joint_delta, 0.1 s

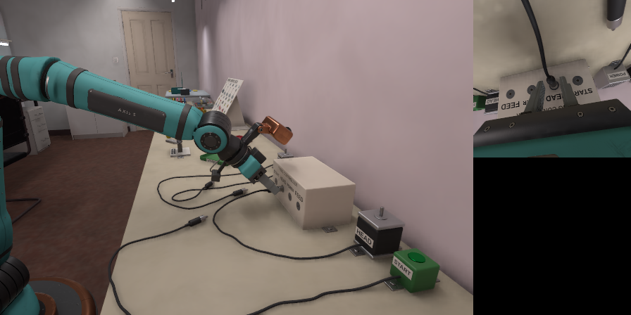R joints 17 7 102 17 28 -23, 841 -201 59, 69 -6 -72, 9 100 0, 30. Camera 544 -815 369, 29 90 -32, 95 -31 -1

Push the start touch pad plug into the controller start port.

R500496500498504502500
